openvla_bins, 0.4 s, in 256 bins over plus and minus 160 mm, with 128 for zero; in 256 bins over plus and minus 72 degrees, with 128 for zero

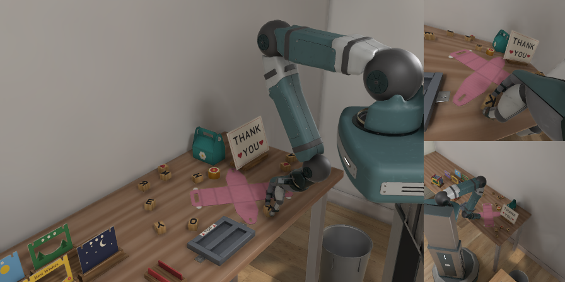R 177 204 1336, -30 88 36, -22 -43 88, 15, tips 15 25 124, 15 67 125, 6 43 67. Base. Camera 811, -3 -89 -45

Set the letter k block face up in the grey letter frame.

118 109 112 128 124 126 0 128 128 128 128 128 128 128 129 126 128 128 128
